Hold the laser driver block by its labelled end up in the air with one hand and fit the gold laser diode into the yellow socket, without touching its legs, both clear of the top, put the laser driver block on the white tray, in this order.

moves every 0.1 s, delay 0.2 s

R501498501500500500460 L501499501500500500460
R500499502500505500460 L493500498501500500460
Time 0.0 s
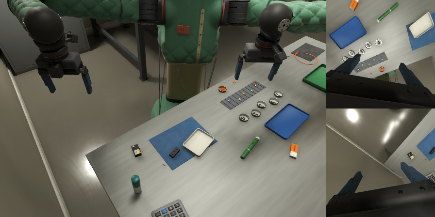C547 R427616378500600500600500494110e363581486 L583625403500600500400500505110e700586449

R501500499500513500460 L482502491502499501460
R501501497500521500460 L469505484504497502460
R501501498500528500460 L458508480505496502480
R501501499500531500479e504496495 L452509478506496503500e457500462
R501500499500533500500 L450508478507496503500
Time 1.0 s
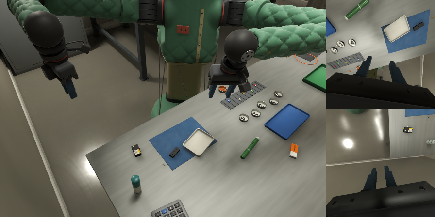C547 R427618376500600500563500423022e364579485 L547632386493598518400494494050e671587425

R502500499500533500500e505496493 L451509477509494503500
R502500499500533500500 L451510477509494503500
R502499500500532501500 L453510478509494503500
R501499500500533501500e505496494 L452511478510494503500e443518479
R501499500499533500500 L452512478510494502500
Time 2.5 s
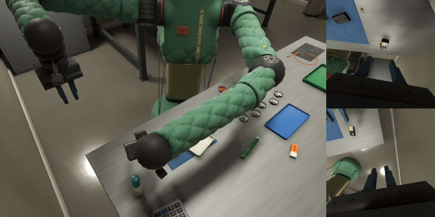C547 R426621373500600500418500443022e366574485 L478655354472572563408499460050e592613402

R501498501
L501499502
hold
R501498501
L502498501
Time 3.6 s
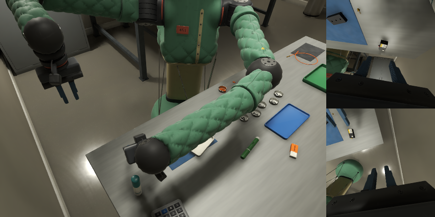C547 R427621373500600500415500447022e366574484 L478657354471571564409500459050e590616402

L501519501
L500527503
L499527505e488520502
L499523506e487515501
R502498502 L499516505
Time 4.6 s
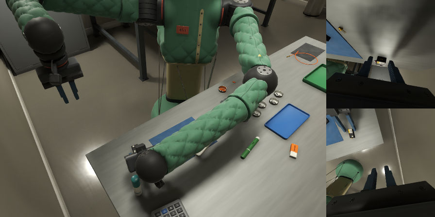C547 R427621373500600500415500447022e366574484 L477673356472571565408500460044e590624402

L501498502500500500460
L501498502500500500460
L501498501500500500460
L501499501500500500470
hold
hold
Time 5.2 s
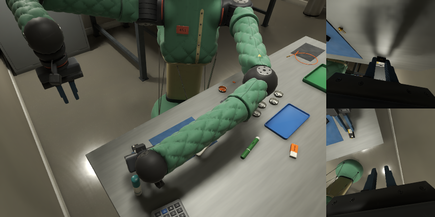C547 R427621373500600500415500447022e366574484 L477673356472571565408500460024e590624402

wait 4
R513502496500507500500e509496486 L504485502
R527506491500516500500e516492477 L508471503500500501500
R539508487500524500500e522490469 L519460504499501503500
R544510485500529500500e525491466 L530459506499502505500
R544511484499531500500 L538461507498503506500
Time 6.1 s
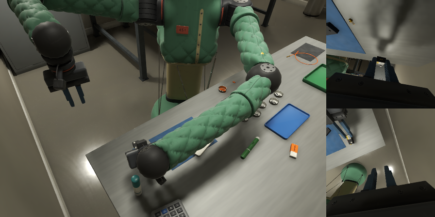C547 R434623370500600500408500461022e369571481 L479666357472571565408500460024e592621402

R542512484499532500500 L544467508498503506500
R539511486500533500500 L547473509498503507500e544498503
R538511487500533500500 L549477509498503507500e545499505
R537511487500533500500 L551479510498503507500e547500508
R536511488499532500500 L552483510498503507500e545505509
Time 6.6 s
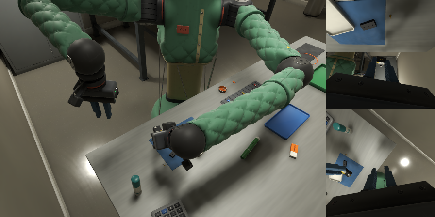C547 R455630362500600500402500518022e381566467 L500649360467570563407488465024e617615403

R535512487499532500500 L553485510498503506500e544505511
R534511488499532500500 L553486510498503506500e543505513
R533513488500533500500e533499472 L555488510498503506500e543507515
R532512488500533500500e533496473 L553489510498503506500e540507515
R531512489500532500500e533496474 L546490509498502504500
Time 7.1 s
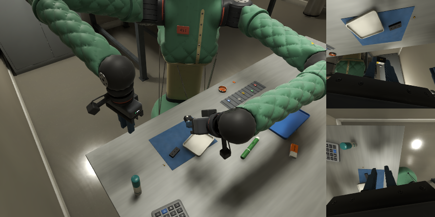C547 R474637354500600500428500570022e395561455 L528642365462569562408475470024e645614409

R530515490500533499500 L538494508499502503500
R529515490499533500500 L527495505
R527516490499532500500 L518496504500501501500
R527517490500533500500 L510496503
R524517491500533500500
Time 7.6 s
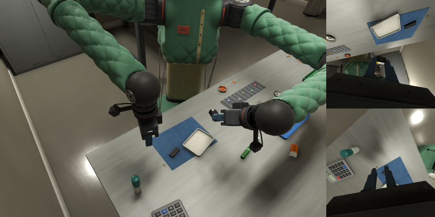C547 R490645348499600500480500598022e409558445 L547638368459568561409469474024e664615417

R522520493499532500500e531504480 L500498501
R519521494499531499500e529506481
R515520495499527499500
R511520497500523500500
R505516499500517500500
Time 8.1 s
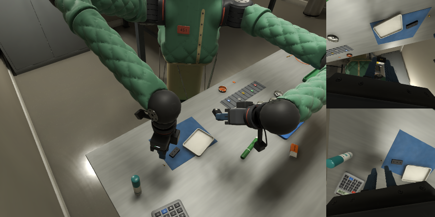C547 R502656343500600500538500593022e424557436 L550638369459568561409468474024e666616418

R502512500500512500500
R499506500
hold
hold
hold
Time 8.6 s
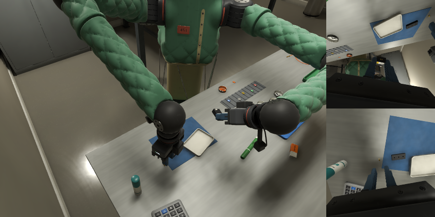C547 R504664342500600500558500582022e429558433 L549638369459568561409468474024e666616418

hold
hold
R498498501 L497499501
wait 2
R499499501
hold
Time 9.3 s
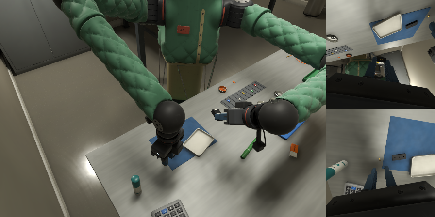C547 R504663342500600500558500582022e429558433 L549638369459568561409468474024e666616418

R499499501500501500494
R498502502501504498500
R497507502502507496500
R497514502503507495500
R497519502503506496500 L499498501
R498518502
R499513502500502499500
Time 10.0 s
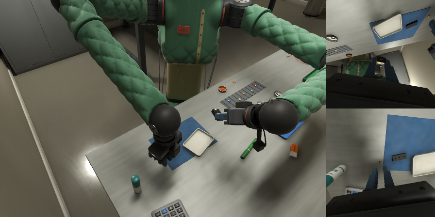C547 R503667342504600503564495577016e427561433 L549638369459568561409468474024e666616418

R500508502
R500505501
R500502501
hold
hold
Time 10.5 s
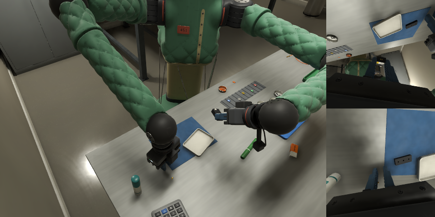C547 R503674343506600504566493574016e426565431 L549638369459568561409468474024e666616418

hold
R501485499500499500506
R503474497499496500500e509497497
R506471495498485500500
R508476493498474500500
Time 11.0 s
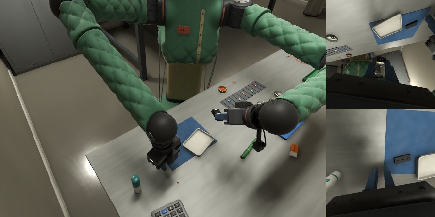C547 R503671342506600504566493575022e426565431 L549638368459568561409468474024e666616418

R508483491498469500500 L499499501
R507488490498467500500
R507491492498467501500
R507492492497467501500
R508493493497467500500
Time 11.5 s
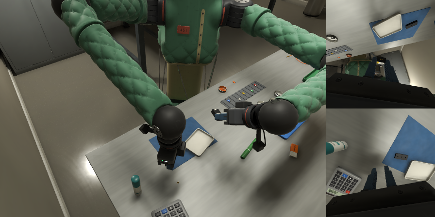C547 R507662337505600503522496598022e428565430 L549638369459568561409468474024e665616418

R507495493498467500500
R507497492498467501500
R507499493498468501500
R506501494499468501500e513518488
R505503494499468501500e513517489
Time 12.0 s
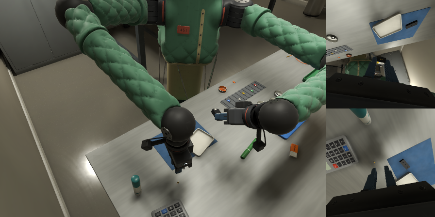C547 R511659333502600501462500593022e430570427 L549638369459568561409468474024e666616418

R504503495498471501500
R503505497499477500500
R501505499499483500500
R500504500499489500500
R499501501500494500500
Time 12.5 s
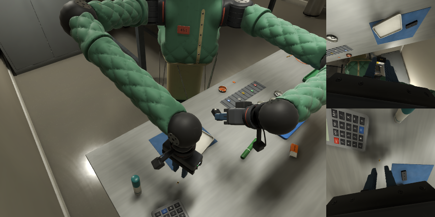C547 R514662330501600500422500563022e433575424 L549638369459568561409468474024e666616418

R499500502500498500500
hold
hold
R500504500500505500500
R500511500500509500500
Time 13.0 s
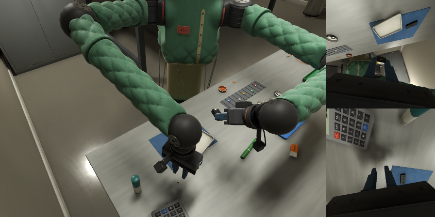C547 R514663330500600500418500557022e432576424 L549638369459568561409468474024e666616418

R499517501500508500500
R498519501500506500500
R499516501
R500511501
R499506501
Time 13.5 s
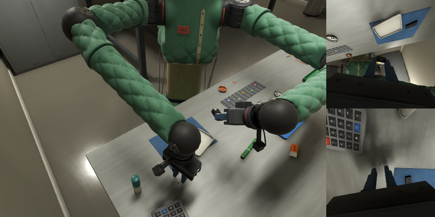C547 R514671330500600500425500566022e433579423 L549638369459568561409468474024e666616418

R499504501
R499501501
hold
hold
R499499501500500500492
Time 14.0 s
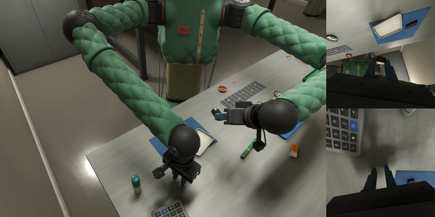C547 R514674330500600500425500566022e433581422 L549638369459568561409468474024e666616418

R499500501500497500500
R499501501500495500500
R499502501500496500500
hold
R500500502
R500500502
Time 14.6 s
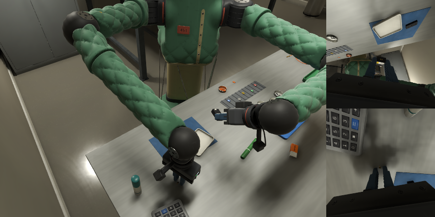C547 R514676330500600500422500562014e433582422 L549638369459568561409468474024e666616418

R499498501
hold
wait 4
R499498502499499500500
R499498502499498500500
hold
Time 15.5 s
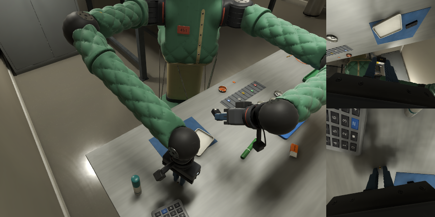C547 R514676330500600500421500562014e433582422 L549638369459568561409468474024e666616418

hold
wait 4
R500498501501500500496
hold
hold
R499499501499500500497
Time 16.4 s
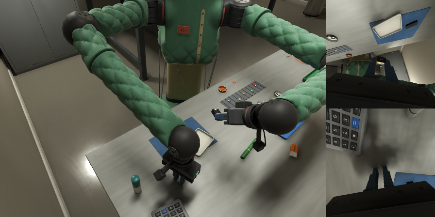C547 R514676330500600500420500561014e433582422 L549638369459568561409468474024e666616418

hold
R499498501500500500497
hold
hold
hold
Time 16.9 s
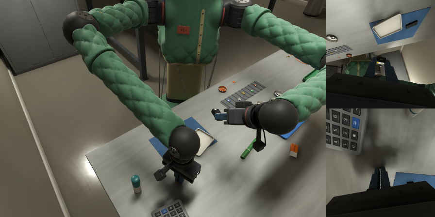C547 R514676330500600500420500561005e433582422 L549638369459568561409468474024e666616418

hold
R499486503
R500472506
R502460512499498499500
R504456519498496498500
R506454526497492496500
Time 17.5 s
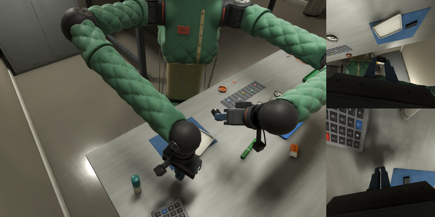C547 R514669331500600500420500560005e432579423 L549638369459568561409468474024e666616418

R507457531496489496500
R508462534495487495500e481487514
R510463536494485495500e480487516
R511467538493484495500
R513469539493484495500
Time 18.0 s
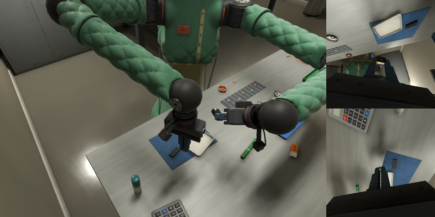C547 R518647346507599492411510545005e422568432 L549638369459568561409468474024e666616418

R513470540492484495500
R515471542491482495500
R516472541490481495500e483496514
R518473541488481496500e485496513
R521472541486480496500e486498512
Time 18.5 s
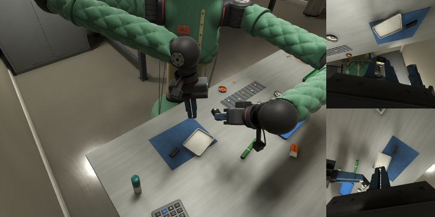C547 R525631366520596481403522513005e409561443 L549638369459568561409468474024e665616418

R524474539485478496500e489500508
R527474532484477497500
R530476522482478498500
R534481502482480498500
R534486483484483499500
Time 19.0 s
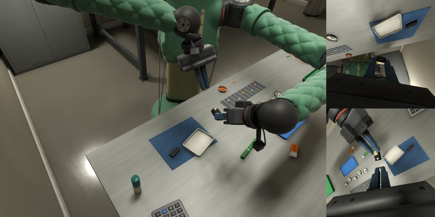C547 R538618385535588467408525469005e402557450 L549638369459568561409468474024e665616418

R527492471491489499500e522508479
R517497471e520508482
R509499477 L500498502
R505499485499501500500
R502497493
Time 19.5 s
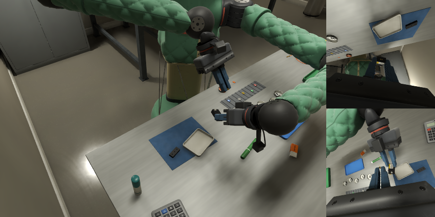C547 R551614374544580460417519447005e409558444 L549638368459568562409468474024e665616418

R500498498
hold
hold
R496505510506500501500
R492513519512501502500
R489524525517503503500
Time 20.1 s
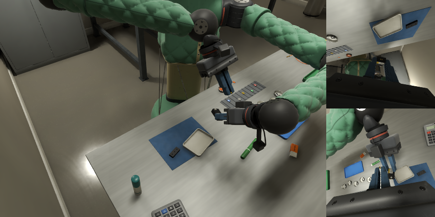C547 R552614371544580459417518448005e412559442 L549638369459568561409468474024e666616418

R488532526521503503500
R488538525523503504500e502522487
R489538521523503505500
R492533514521503505500
R494525507518503505500
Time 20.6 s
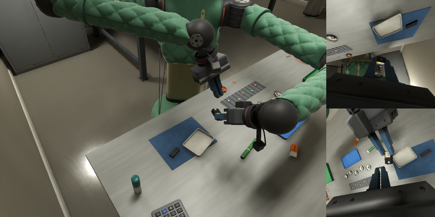C547 R547627382538591484414529459005e410565440 L549638369459568561409468474024e665616418

R497515501513502504500
R500507497508501503500
hold
R500499500501500500500
hold
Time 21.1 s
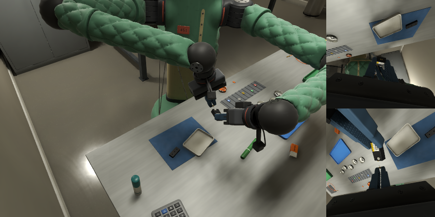C547 R545640385531595509410532471005e415572434 L549638369459568561409468474024e665616418

hold
hold
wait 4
R500499500
R501499498500501500500
R501499497
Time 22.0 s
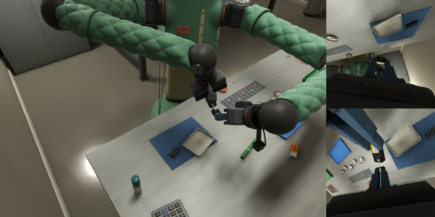C547 R545640384531595510410532472005e415572434 L549638369459568561409468474024e666616418

R500499498
R500499499
R500498499
hold
R500499500
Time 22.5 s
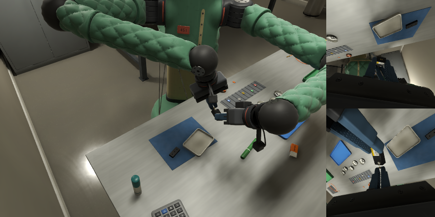C547 R546640383531595510409532473005e416572433 L549638369459568561409468474024e665616418

R500499500
R500499499
hold
R500499499
hold
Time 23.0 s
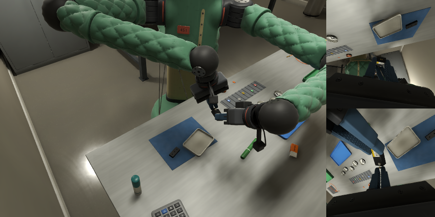C547 R546640382531595510409532472005e416573433 L549638369459568561409468474024e666616418

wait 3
R500499500
R500499499
R501499498
R501499497
R501499497
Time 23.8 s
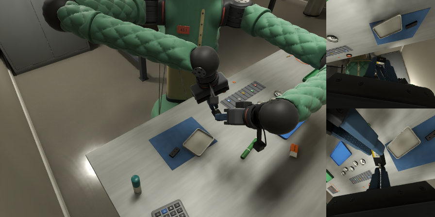C547 R546640381531595510409532472005e417573432 L549638368459568561409468474024e666616418

R500499497
R500499497
R500499498
hold
hold
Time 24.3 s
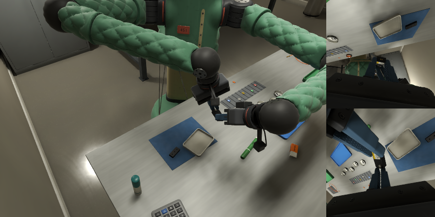C547 R547640380531595510410532472005e418573432 L549638368459568561409468474024e666616418

R499499501
R499499502
R499499503
R499499503
hold
hold
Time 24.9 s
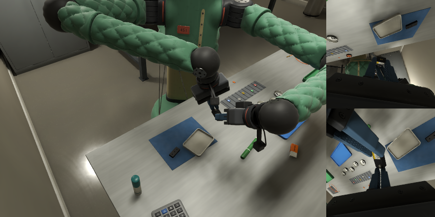C547 R547640381531595510409532472005e417573432 L549638369459568561409469474024e666616418

hold
R499499502500500500510
R499499502500500500509
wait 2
R499498502
R499499505
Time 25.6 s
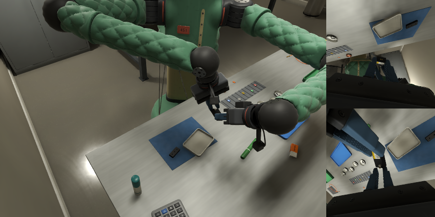C547 R546640381531595510409532473014e417573432 L549638369459568561409468474024e665616418

R498499506500500500487
hold
hold
R500499501
hold
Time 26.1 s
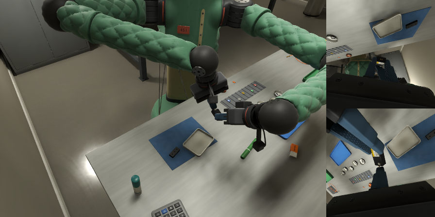C547 R546640382531595510409532473000e416573433 L549638369459568561409468474024e666616418

R500499499
R500498498
R500498498
R500499499
R500499498
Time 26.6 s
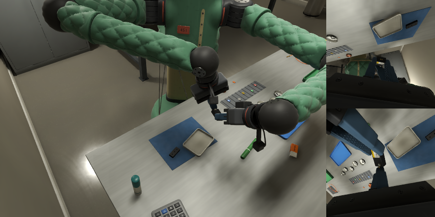C547 R546640382531595510409532473000e417573432 L549638369459568561409468474024e666616418

hold
R500498499
hold
hold
R496496507
R491493516e491498506 L498499502501499499500
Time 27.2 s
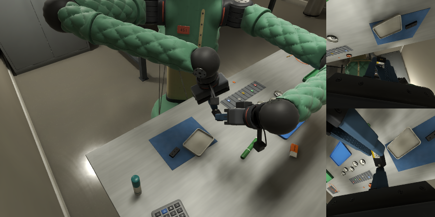C547 R547640381530595510409532472000e417573432 L549638368459568561409468474024e666616418

R485489524 L497500497502494496500
R481485528499500500540 L494501494504488492500
R476482525 L487507495506482488500
R473481519 L482517498508478485500
R474482510 L481531501508478486500e491503495
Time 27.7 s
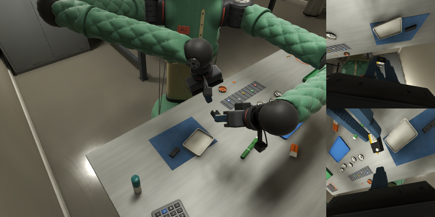C547 R541637390531595509409532472000e410570438 L548639367458568560410475466024e665615418

R477485504 L483541503507481489500e493509496
R483489500 L488540503504488493500
R489493499 L494534503501494497500
R495495499 L498525502500498499500
L500517502
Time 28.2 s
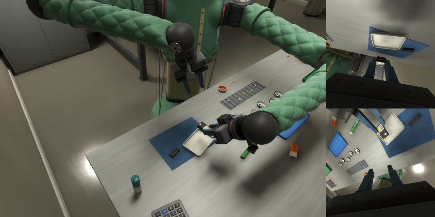C547 R529629394531595509409532472040e400568446 L539655367454570554423499436024e663616417

L500507501
R500498501 L500501501
hold
hold
hold
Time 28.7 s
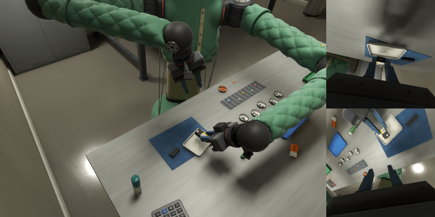C547 R528628394531595509409532472040e399568447 L539663367454571553424500434024e663620417

hold
R501499501
L501498500
R501499501
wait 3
L498506500
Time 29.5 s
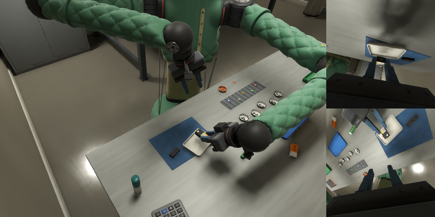C547 R528628394531595509409532472040e399568446 L539663367454571553424500434024e663620417

L496514499
L496516499e491509496
L497512499
L498507500
L499503500
L500501500499499500500
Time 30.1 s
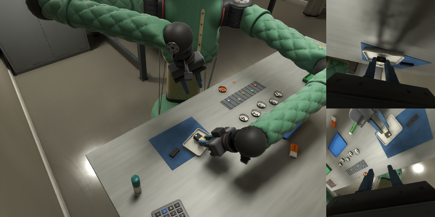C547 R528628394531595509409532472040e399569446 L538670366454571554424500435024e662623416

hold
hold
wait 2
L500500502
L500501502501501499500
L500502501
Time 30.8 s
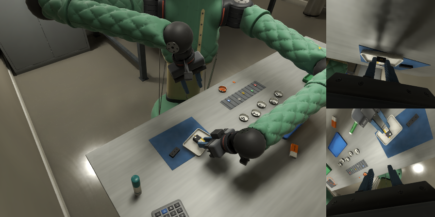C547 R528628394531595509409532472040e399569446 L537671366453571553425500434024e662623416

L499502500500500500500
L500502501
L500498501
hold
hold
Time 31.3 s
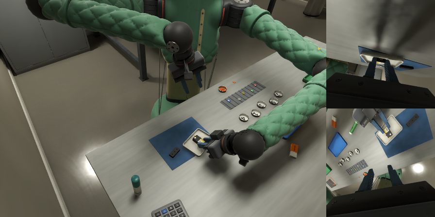C547 R528628394531595509409532472040e399569446 L537672366454571554425501434024e661624416

hold
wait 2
L500499501500500500510
L500499501500500500508
hold
hold
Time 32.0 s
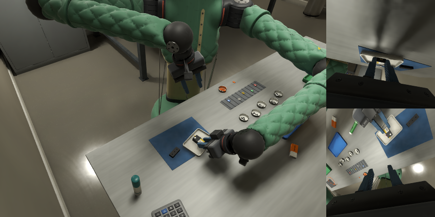C547 R528628394531595509409532472040e399569446 L537672366454571553425501434024e661624416

hold
hold
L500496501
L500492501
L501485500500500500504
L503476499
